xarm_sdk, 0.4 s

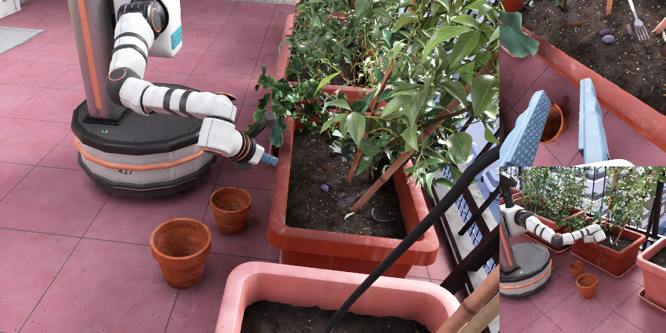R 460 -418 347, 52 62 -59, 76 -65 0, 41. Camera 504 -1305 905, -9 83 -55, 99 13 3
arm.set_servo_cartesian([460.5, -418.0, 347.2, -180.0, -54.0, 49.8])
arm.set_gripper_position(363)

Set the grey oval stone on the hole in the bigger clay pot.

arm.set_servo_cartesian([469.1, -417.4, 344.3, -179.2, -53.5, 47.1])
